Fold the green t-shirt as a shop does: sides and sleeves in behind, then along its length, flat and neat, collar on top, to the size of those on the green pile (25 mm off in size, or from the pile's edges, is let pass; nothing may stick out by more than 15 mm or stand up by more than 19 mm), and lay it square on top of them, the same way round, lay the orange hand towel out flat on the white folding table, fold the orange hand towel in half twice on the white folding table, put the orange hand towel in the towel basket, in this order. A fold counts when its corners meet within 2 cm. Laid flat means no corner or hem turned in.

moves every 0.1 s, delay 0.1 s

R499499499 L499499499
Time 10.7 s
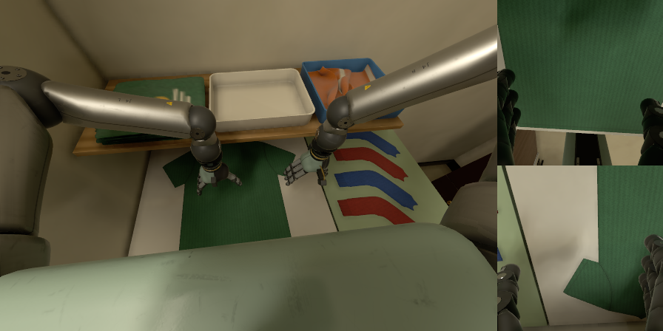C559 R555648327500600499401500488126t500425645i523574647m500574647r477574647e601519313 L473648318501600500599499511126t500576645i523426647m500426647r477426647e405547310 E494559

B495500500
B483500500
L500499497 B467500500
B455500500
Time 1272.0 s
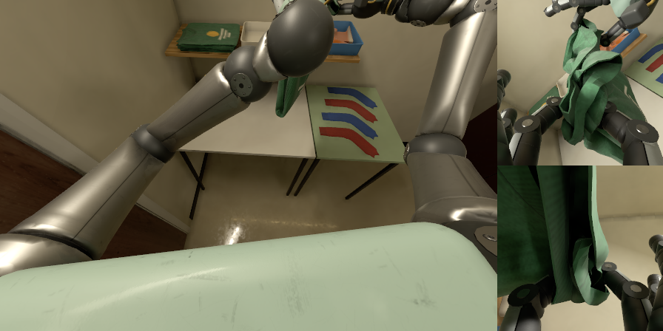C559 R551537408424505565495400502001t500492645i523577645m500510647r477582644e606582307 L530536364526520594567567467003t500513645i523422645m500492647r477422645e443580311 E494559

R499498497
L499498496
hold
L498499497
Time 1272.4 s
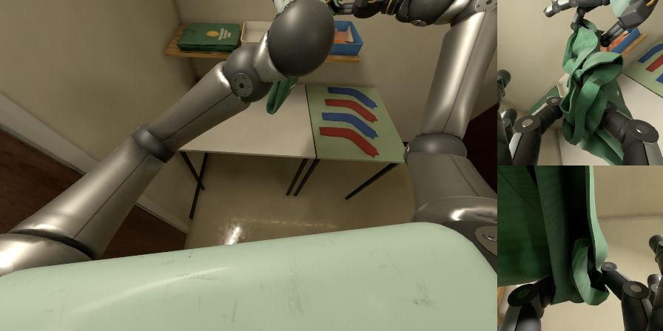C559 R552536408424505565495400502001t500492645i523577645m500510647r477582644e606582307 L530536364526520594567567468003t500513645i523422645m500492647r477422645e443580311 E494559

hold
L498499498
hold
hold
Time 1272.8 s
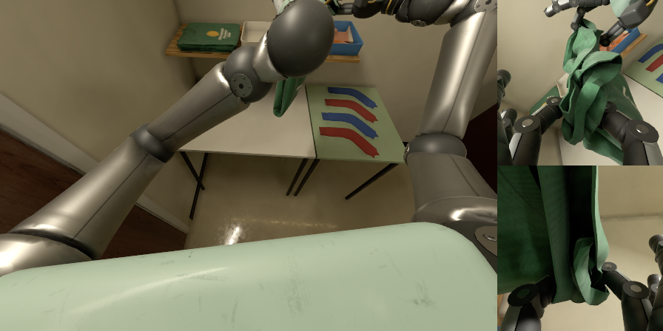C559 R551536408424505565495400502001t500492645i523577645m500510647r477582644e606582307 L530536364526520594567567467003t500513645i523422645m500492647r477422645e443580311 E494559

hold
hold
hold
hold
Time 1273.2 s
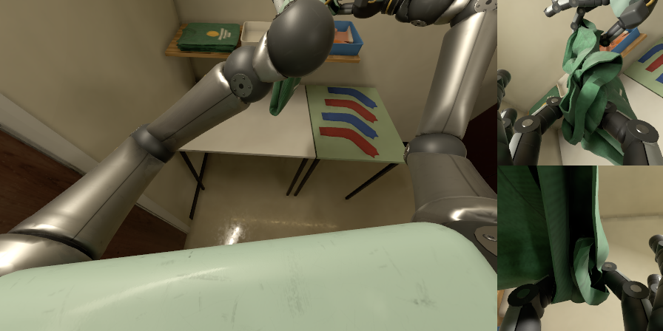C559 R551536408424505565495400502001t500492645i523577645m500510647r477582644e606582307 L530536364526520594567567467003t500513645i523422645m500492647r477422645e443580311 E494559

hold
hold
hold
hold
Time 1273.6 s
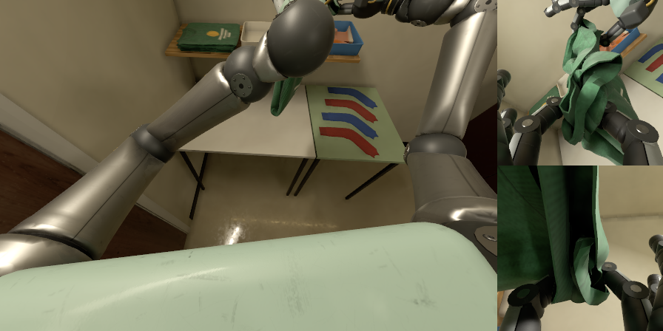C559 R551536408424505565495400502001t500492645i523577645m500510647r477582644e606582307 L530536364526520594567567467003t500513645i523422645m500492647r477422645e443580311 E494559

hold
hold
hold
hold
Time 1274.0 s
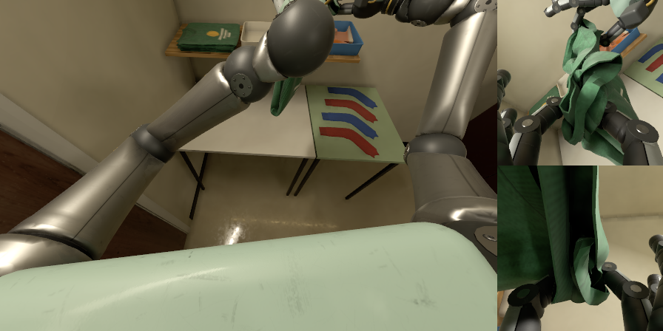C559 R551536408424505565495400502001t500492645i523577645m500510647r477582644e606582307 L530536364526520594567567467003t500513645i523422645m500492647r477422645e443580311 E494559

hold
hold
hold
hold
hold
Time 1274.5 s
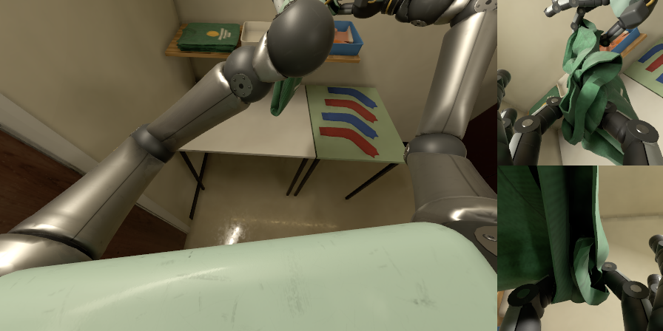C559 R551536408424505565495400502001t500492645i523577645m500510647r477582644e606582307 L530536364526520594567567467003t500513645i523422645m500492647r477422645e443580311 E494559

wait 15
B503499501
B507498503
B512496504
B517494506
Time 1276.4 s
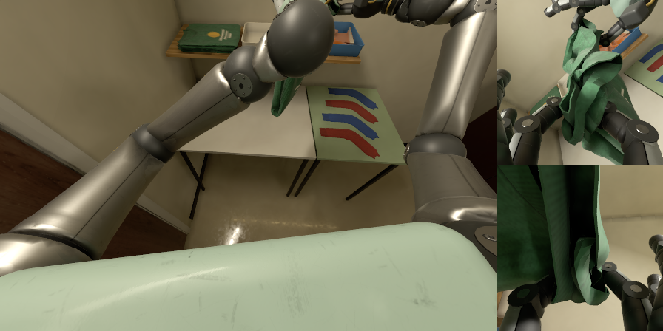C559 R552536408424505565495400502001t500492645i523577645m500510647r477582644e606582308 L530536364526519595567567468003t500513645i523422645m500492647r477422645e443580312 E494559

B521493507
B525492508
B528491510
L498498497500500499500 B532490512
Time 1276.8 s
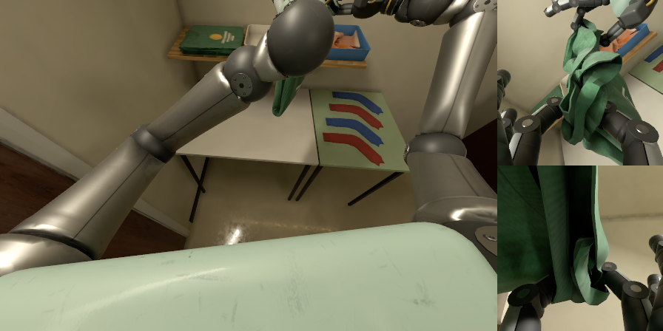C559 R552537408424505565495400502001t500492645i523577645m500510647r477582644e606582305 L530536364526520594567567467003t500513645i523422645m500492647r477422645e443580310 E494559

B535489512
B539487513
B542486515
B545486516
